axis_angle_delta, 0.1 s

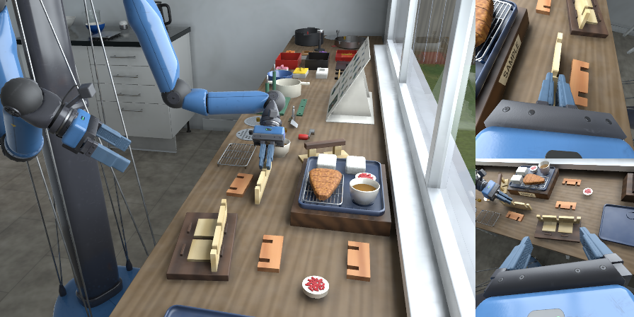R 488 -146 277, 44 63 -64, 82 -58 0, 94. L 483 329 64, 40 -67 -63, -86 -51 0, 11. Base. Camera 1272 -592 682, -63 64 -44, 72 69 -3

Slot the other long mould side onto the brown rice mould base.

right position: 0.0 0.0 0.0
left position: 0.1 -0.7 2.2; rotation: 0.23 -0.97 -0.07 0.4; gripper: 0.6
base: 0.0 0.0 0.0
